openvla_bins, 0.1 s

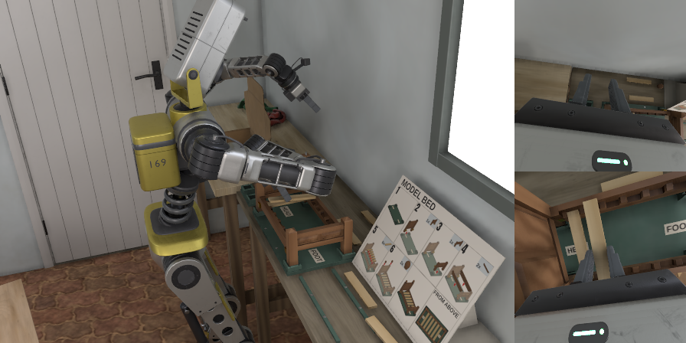R 92 77 1717, 47 73 49, 27 41 -87, 25. L 196 -224 1824, 68 60 43, 19 43 -88, 33. Base. Camera 933, -6 -90 -44

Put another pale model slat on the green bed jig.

128 130 129 128 128 128 1 128 128 128 128 128 128 76 128 128 128
